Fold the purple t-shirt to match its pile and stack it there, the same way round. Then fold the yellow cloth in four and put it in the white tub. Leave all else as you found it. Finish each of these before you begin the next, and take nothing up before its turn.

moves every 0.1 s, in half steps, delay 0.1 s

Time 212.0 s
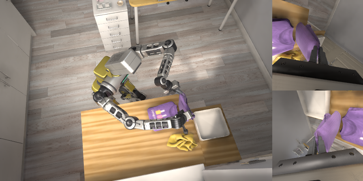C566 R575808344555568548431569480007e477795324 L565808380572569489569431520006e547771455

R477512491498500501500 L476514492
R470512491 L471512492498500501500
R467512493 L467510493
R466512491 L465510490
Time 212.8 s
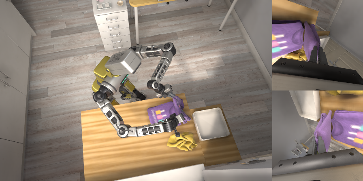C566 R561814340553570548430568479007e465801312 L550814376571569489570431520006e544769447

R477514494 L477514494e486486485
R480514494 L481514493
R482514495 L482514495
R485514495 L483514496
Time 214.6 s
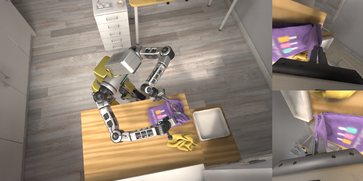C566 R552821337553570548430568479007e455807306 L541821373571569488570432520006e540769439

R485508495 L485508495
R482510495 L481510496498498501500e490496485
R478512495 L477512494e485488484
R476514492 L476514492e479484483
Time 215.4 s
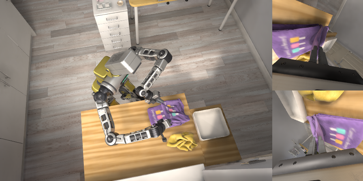C566 R542828334553570548430568479007e444811302 L531828370571570489570432521006e535768431

R477516494 L477518494
R477520494 L477518494
R477522494502500499500 L477520494
R477520494 L477520494
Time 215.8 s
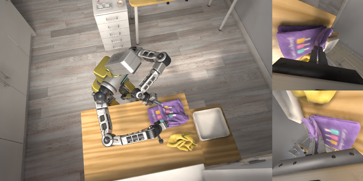C566 R537832333554569548430568480007e438813300 L526831369571570489570432521006e533770426

R477520494 L477520494499500498500
R477520494 L478522493
R477522494 L478522493
R480524494499500498500 L478522493
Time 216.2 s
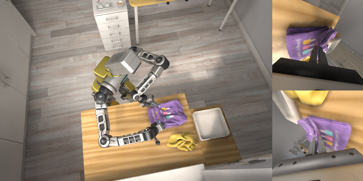C566 R532836331554569548430569480007e432815300 L522836367571569488570432521006e530772421

R481524496 L480524494502500499500
R480524494 L481524496
R481524496502500499500e473502499 L482524495499500498500
R482524495 L482524495499500498500
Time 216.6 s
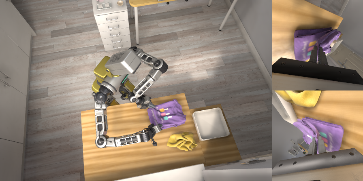C566 R527842330555568548431570480007e427817299 L517842366572568489569431521006e527775416

R485526495 L485524495
R488524496501498497500 L488524496
R491520497 L488522496501500497500
R491518497 L489518498
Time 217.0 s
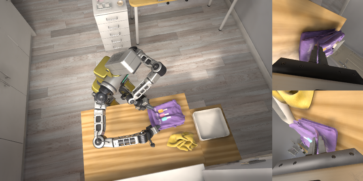C566 R525847329556567549432571480007e423818299 L514847365573568489568430520006e524778412

R492514498 L493514497
R494512499 L496510498
R497508499 L497508499
hold
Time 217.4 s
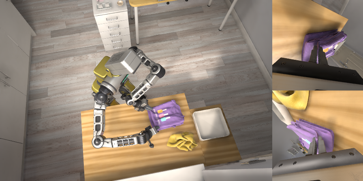C566 R524849329556567549432571480007e421819299 L513849365573567489568430520006e523779411

hold
hold
R494502499 L494502499
R491502497 L492502498
R491502497 L489504498
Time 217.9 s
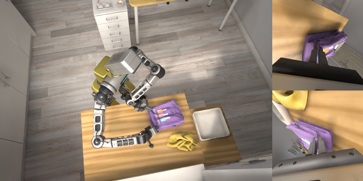C566 R523850329556567549432571480007e420819299 L512849364573567489568430520006e523780410

R491504497 L489504498
R491504497 L492504498502500499500
R491504497500502500515 L492502498502500499515
L494502499
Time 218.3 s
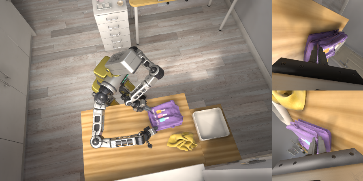C566 R521849328557567548433571481018e418818300 L511849364574567489567429520020e521780409

hold
hold
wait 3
R497502499 L499500498
R494502499 L496500498499500503500
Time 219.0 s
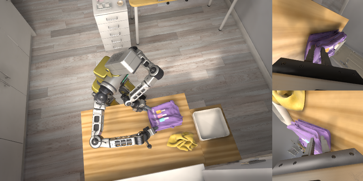C566 R521850328556567548432571481021e418818300 L510850364573567489568429520021e521780409

R489500498499498503500 L491498497
R486496497 L488494496499500503500
R484492494498500504500 L484490494498500504500
R482488495498500504500 L484488494498500504500
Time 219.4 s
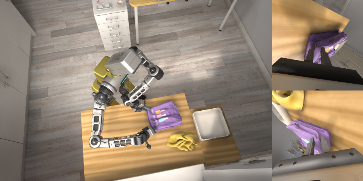C566 R518849327555568548431570480022e416817299 L508849363572568489569430520022e520780408

R482484495499500506500 L482484495498500504500
R482482495499500506500 L482482495499500506500
R483478496498498508500 L485478495498500508500
R486476497497498514500 L485476495496500512500
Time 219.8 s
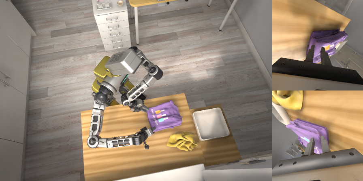C566 R514846326552571547429567479022e414815299 L504846362569571488572434521022e520779408

R491472497495500518500 L487472494494500516500
R491468497495500518500 L488470496495500518500
R489470498495500518500 L489470498495500518500
R489474498495500518500 L492472498496502517500
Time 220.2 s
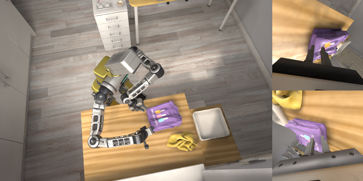C566 R512839325543578545421557476022e418812299 L501839361560578485579444524022e523777412

R491478497494504513500 L498476501501508516500
R490484495491506508500 L502482503506514513500
R490486495488506508500 L506484506509518511500
R488488496488506508500 L509484511509522511500
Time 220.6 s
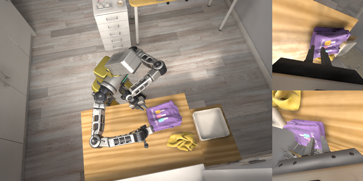C566 R509835324537585539415548476022e420809298 L500834361550585483586452516022e529776417

R490488495490508507500 L515484516509524511500
R487488492490508507500 L519484521511522510500
R487488492489506505500 L524486525511522510500
R488490493489506505500 L529486529509522511500
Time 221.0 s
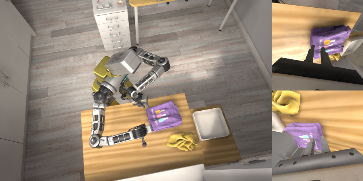C566 R507832323534589530412541477022e420807298 L504831365540590481591459498022e536776425

R487490492488508508500 L532488534510522512500
R487492492488508508500 L536488536512522511500
R489492490490508507500 L541490540511522510500
R489494490490506507500 L544492543511522510500
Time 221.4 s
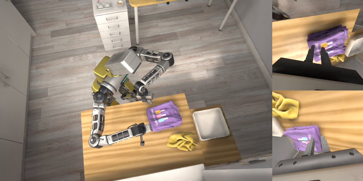C566 R504830321531593520409535479022e421805298 L511828373529594483592468479022e545779438

R489494490489506505500 L546492544511522510500
R489496490489506505500 L546494544510520508500
R489498490492506505500 L541496540507516507500
R490498492493504504500 L537498535507514507500
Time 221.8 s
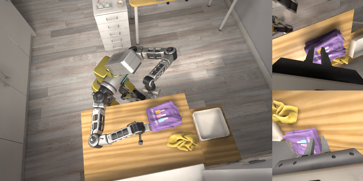C566 R502829319528595511407530481022e421803298 L521826383520597485589476462022e551783452

R493498493493504504500 L533498533506512506500
R494500494495504503500 L530498528505510504500
R495500496497502502500 L523500521505508504500
R495500496497502502500 L517500515504506502500
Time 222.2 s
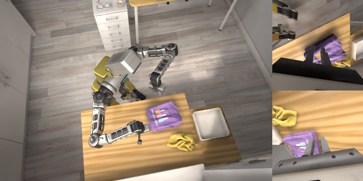C566 R500829317526596506405527482022e421803298 L528826390514598488587482453022e553786460

L510500508
hold
L500500500500500500500
hold
R503500501
